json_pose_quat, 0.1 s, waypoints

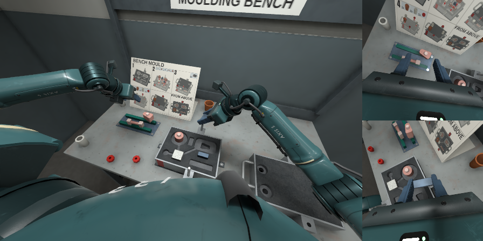R 482 58 192, 16 61 -78, 97 -24 2, 43. L 462 383 223, 57 8 -82, 15 -99 1, 56. Base. Camera 104 26 582, 63 22 -74, 33 -95 0
{"right": {"position": [0.482, 0.058, 0.192], "rotation": [0.200, -0.740, -0.585, -0.267], "gripper": 0.043}, "left": {"position": [0.462, 0.383, 0.223], "rotation": [0.020, -0.951, -0.072, -0.301], "gripper": 0.056}, "base": [0.000, 0.000, 0.000]}

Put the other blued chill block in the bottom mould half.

{"right": {"position": [0.447, 0.083, 0.158], "rotation": [0.226, -0.689, -0.641, -0.249], "gripper": 0.034}, "left": {"position": [0.462, 0.382, 0.223]}, "base": [-0.001, 0.000, 0.000]}
